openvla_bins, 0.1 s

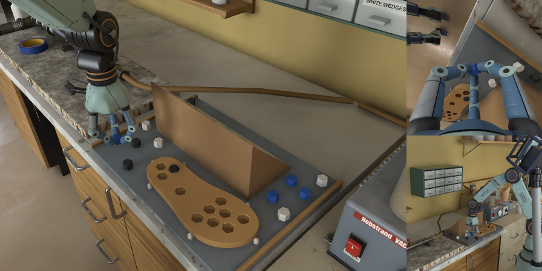R -198 4 794, 2 79 62, 73 -44 53, 15, tips 0 -14 144, 13 6 144, -15 8 145. Base. Camera 554, -2 -79 -62

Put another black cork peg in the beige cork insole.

128 128 128 128 118 120 1 128 128 128 128 128 128 128 128 128 128 128 128
